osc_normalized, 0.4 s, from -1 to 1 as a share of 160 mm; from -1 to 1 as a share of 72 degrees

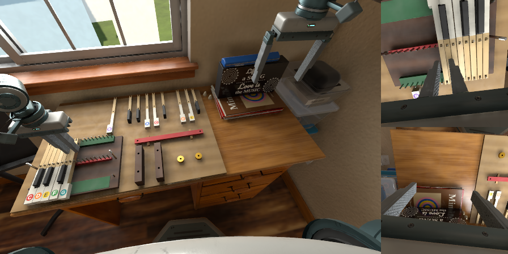R 527 -309 281, 0 0 -100, 0 100 0, 128. L 449 400 73, 0 0 -100, -10 100 0, 20. Base. Camera 129 -6 577, 61 -5 -79, -8 -100 0

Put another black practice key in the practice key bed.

[0.000, 0.000, 0.000, 0.000, 0.000, 0.000, -1.00, 0.011, -0.011, 0.056, -0.001, 0.002, 0.001, 0.58, 0.000, 0.000, 0.000]
